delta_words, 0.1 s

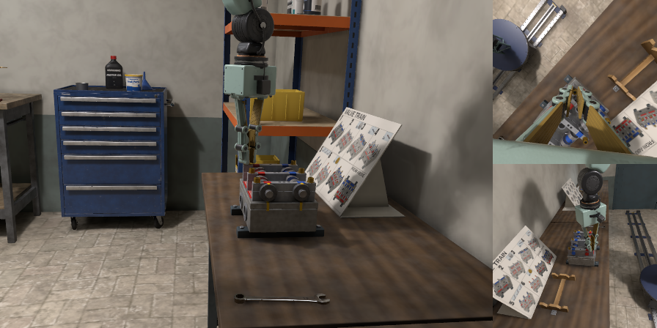R 12 259 1201, 0 100 0, 73 0 68, 12. Base. Camera 427, 1 23 97, 100 -3 0

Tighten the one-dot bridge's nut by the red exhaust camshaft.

R right 0 cw 21 close 12 B500500500
